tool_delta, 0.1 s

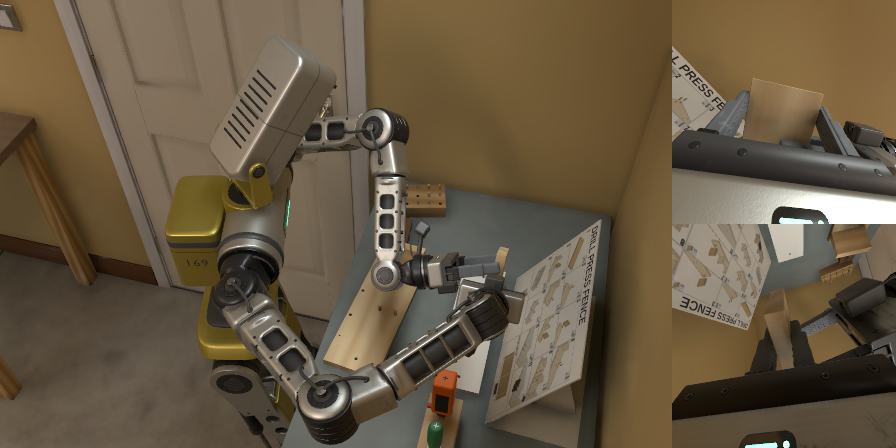R 241 1089 848, 25 61 75, -94 -2 33, 17. L 245 1063 888, 96 -25 -12, -25 -62 -74, 82. Base. Camera 1445, -4 73 69, 100 5 0

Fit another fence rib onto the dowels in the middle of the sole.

R500500500500500500483 L500500500500500500522 B500500500
